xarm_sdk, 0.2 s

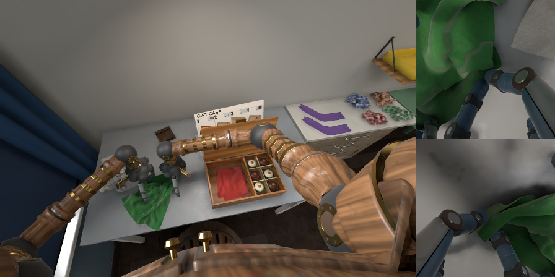R 491 98 34, 0 0 -100, 1 100 0, 0, tips 0 -8 179, 116 0 177, 0 11 179, -116 0 177. L 494 261 48, 0 0 -100, 1 100 0, 0, tips 0 12 179, 115 0 177, 0 -7 179, -115 0 177. Base. Camera 106 -11 935, 55 -11 -83, -19 -98 0
right.set_servo_cartesian([491.2, 98.0, 33.8, -179.9, 0.1, 179.4])
right.set_gripper_position(0)
right.move_thumb(0.0, -8.4, 179.0)
right.move_index(115.5, -0.1, 177.2)
right.move_middle(0.1, 11.3, 179.4)
right.move_ring(-115.5, 0.0, 177.3)
left.set_servo_cartesian([494.4, 260.7, 47.7, 179.8, 0.1, 179.4])
left.set_gripper_position(0)
left.move_thumb(0.0, 12.5, 179.2)
left.move_index(115.5, 0.0, 177.0)
left.move_middle(0.1, -6.6, 179.1)
left.move_ring(-115.3, -0.1, 176.9)
base.move(0.0, 0.0, 0.0)

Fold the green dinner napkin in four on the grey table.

right.set_servo_cartesian([491.4, 97.4, 33.4, -179.9, 0.1, 179.4])
right.move_thumb(0.0, 7.7, 168.7)
right.move_index(116.3, -0.1, 177.0)
right.move_middle(0.1, -12.7, 164.1)
right.move_ring(-115.2, 0.0, 177.4)
left.set_servo_cartesian([494.4, 260.6, 47.7, 179.8, 0.2, 179.4])
left.set_gripper_position(2)
left.move_thumb(0.0, -4.0, 169.5)
left.move_index(115.1, 0.0, 177.2)
left.move_middle(0.0, 16.1, 163.5)
left.move_ring(-115.2, -0.1, 177.0)
base.move(-0.1, 0.1, 0.0)
